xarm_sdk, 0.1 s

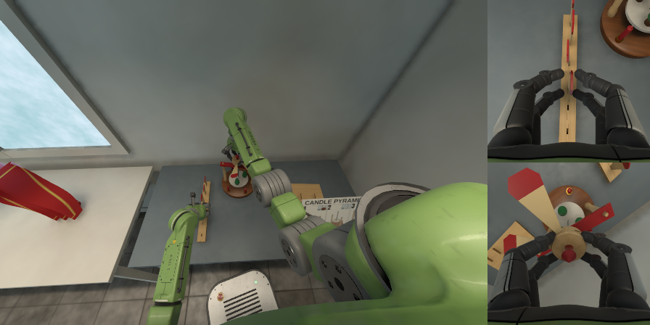R 626 -160 231, 2 -1 -100, 83 56 1, 34, tips 18 -26 145, 18 25 145, -18 25 146, -18 -24 145. L 489 76 97, 55 -14 -82, -25 -97 0, 15, tips 18 16 146, 18 -15 145, -18 -15 145, -18 14 146. Base. Camera 106 -24 862, 60 -20 -78, -31 -95 0
right.set_servo_cartesian([625.8, -160.2, 231.3, 179.5, 1.2, 123.7])
right.set_gripper_position(231)
right.move_thumb(18.3, -25.6, 145.4)
right.move_index(18.4, 24.7, 145.1)
right.move_middle(-18.4, 25.2, 145.7)
right.move_ring(-18.4, -24.1, 145.5)
left.set_servo_cartesian([488.7, 76.1, 97.0, 180.0, -34.8, -14.4])
left.set_gripper_position(99)
left.move_thumb(18.4, 15.8, 145.7)
left.move_index(18.4, -14.8, 145.3)
left.move_middle(-18.4, -14.7, 145.3)
left.move_ring(-18.4, 14.5, 145.5)
base.move(0.0, 0.0, 0.0)

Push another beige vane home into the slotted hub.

right.set_servo_cartesian([625.7, -160.2, 231.3, 179.6, 1.1, 123.6])
right.set_gripper_position(128)
right.move_thumb(17.2, -2.0, 136.4)
right.move_index(21.4, -9.3, 128.1)
right.move_middle(-15.4, -9.7, 130.7)
right.move_ring(-15.4, 11.0, 127.9)
left.set_servo_cartesian([491.7, 75.5, 86.3, 180.0, -34.8, -14.4])
left.set_gripper_position(7)
left.move_thumb(18.4, 7.8, 142.7)
left.move_index(18.4, -2.8, 141.3)
left.move_middle(-18.4, -2.7, 141.3)
left.move_ring(-18.4, 2.5, 141.5)
base.move(0.0, 0.1, 0.0)
